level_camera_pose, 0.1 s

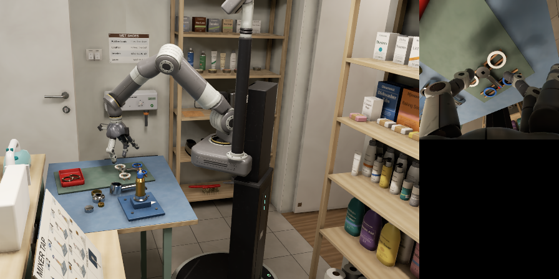R -412 744 1833, 6 100 -1, 36 -1 93, 62, tips 0 -44 176, 30 124 157, 0 42 178, -30 121 160. Base. Camera 834, 2 33 94, 100 -5 0
R397686708506600499536499593062t500500500i500500500m500500500r500500500 B500500500

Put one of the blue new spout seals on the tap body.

R409686715504600500553498585063t500499500m500501500r500504496
